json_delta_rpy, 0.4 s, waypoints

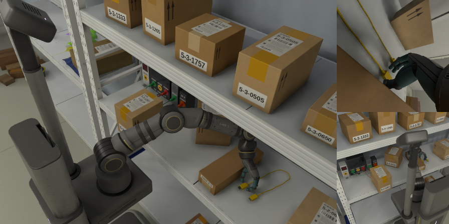R 459 -351 21, -30 7 -95, -22 -97 0, 31, tips 13 18 104, 20 61 105, 5 61 105. Base. Camera -236 -681 1029, 49 57 -66, 76 -65 0

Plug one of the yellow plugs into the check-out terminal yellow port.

{"arm": {"position": {"x": 0.1, "y": 0.0, "z": -7.4}, "rotation": {"roll": 0.0, "pitch": -0.1, "yaw": 0.0}, "grip": 0.36, "thumb": {"thumb_x": 0.0, "thumb_y": 2.1, "thumb_z": 0.0}, "index": {"index_x": -0.1, "index_y": -2.7, "index_z": -0.1}, "middle": {"middle_x": 0.0, "middle_y": -2.5, "middle_z": 0.0}}}
